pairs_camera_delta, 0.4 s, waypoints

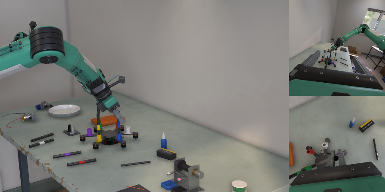R -93 94 1915, 49 77 41, 36 25 -90, 11. L -436 -208 2147, 66 26 -70, -75 19 -64, 110. Camera 731, -3 -96 -28

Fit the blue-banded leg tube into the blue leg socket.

R: position x=+1 y=+10 z=+2 rotation rx=+0.0 ry=+0.2 rz=+0.0 grip=-11 | L: position x=+0 y=+0 z=+0 rotation rx=+0.0 ry=+0.0 rz=-0.1
